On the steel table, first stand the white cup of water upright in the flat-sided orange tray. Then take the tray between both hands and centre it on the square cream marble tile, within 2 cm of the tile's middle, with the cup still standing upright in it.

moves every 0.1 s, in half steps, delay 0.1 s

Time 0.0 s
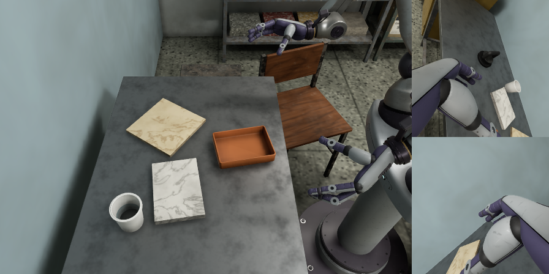C549 R547656488428523435431487571105t516488636i528615637m505616638r482616634 L564655357414528542526453584106t517512636i528385637m505384638r482384634

hold
Rt508504502i500504499m500501500
Rt541529501i502517492m500512499r500505499
Rt563562486i503527485m500527494r498516494
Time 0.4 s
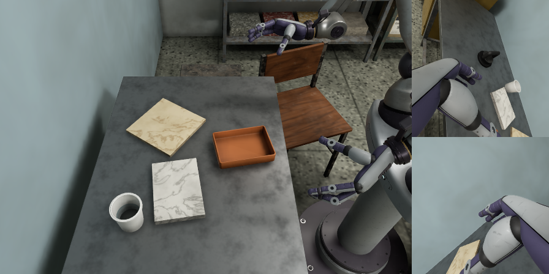C549 R547656488428523435431487571105t521490637i529617637m505616638r482616634 L564655357414528542526453584106t517512636i528385637m506384638r482384634

Rt555590463i504537472m500542482r497530486
Rt512596448i503526478m500539477r497530483
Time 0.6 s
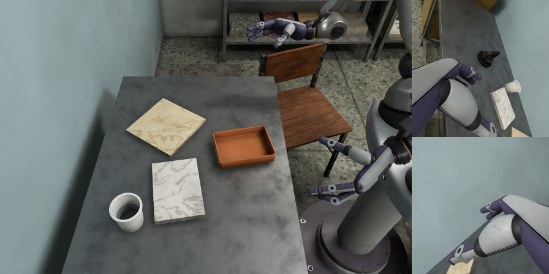C549 R547656488428523435431487571091t571528631i531636627m505635635r481626631 L564655357414528542526453584106t517512636i528385637m506384638r482384634

Rt484567460m500523484r497527479
Rm500512489r498516485
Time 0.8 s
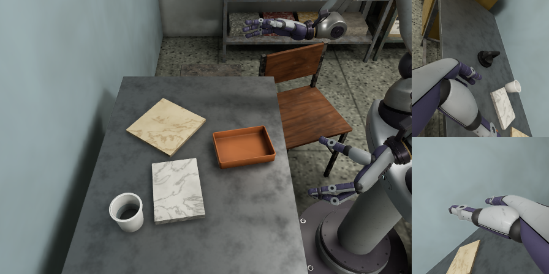C549 R547656488428523435431487571049t584592594i533655610m505662619r479648619 L564655357414528542526453584106t517512636i528385637m506384638r482384634

Rt486511495i500503496m500506494r499509490
Rt492505499
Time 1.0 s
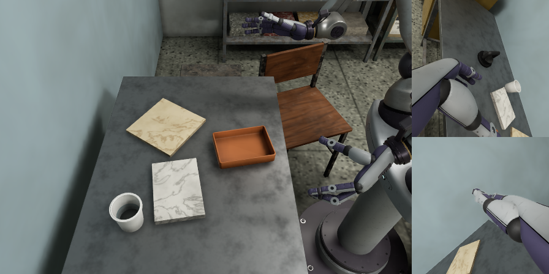C549 R547656488428523435431487571035t567610584i533656608m505668614r478658608 L564655357414528542526453584106t517512636i528385637m505384638r482384634

R501500498 L495496497
R500500496498498499500 L485492495501500503500
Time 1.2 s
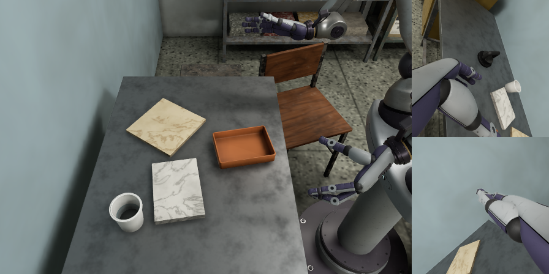C549 R547656488428523435431487571035t565612583i533658606m506670611r478660606 L564655357414528542526453584106t517512636i528385637m505384638r482384634

R501500489495494497500t499501499 L467482491499498506500
R502500481490490498500 L449472485500498509500
